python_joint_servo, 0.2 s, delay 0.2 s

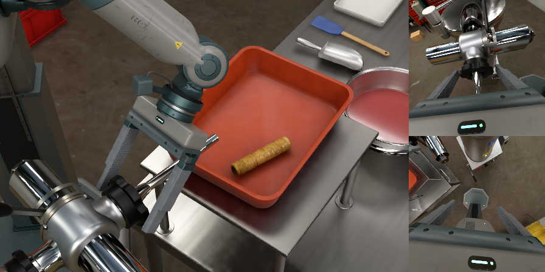R joints 140 13 -84 98 -39 97 -89, 362 29 367, 0 0 -100, 0 -100 0, 128. L joints 139 1 130 111 81 79 32, 589 386 145, 48 -53 -70, -80 -60 -9, 110. Torso joints 867. Camera 1138 465 944, -65 6 -76, 11 99 -2
right.servo_j([2.438, 0.225, -1.469, 1.709, -0.686, 1.701, -1.549])
right.gripper.move(0.128)
left.servo_j([2.419, 0.019, 2.264, 1.943, 1.408, 1.377, 0.560])
left.gripper.move(0.110)
torso.move(0.867)

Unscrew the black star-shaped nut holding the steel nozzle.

right.servo_j([2.437, 0.225, -1.470, 1.711, -0.687, 1.699, -1.549])
left.servo_j([2.466, -0.016, 2.282, 2.125, 1.645, 1.268, 0.158])
torso.move(0.868)
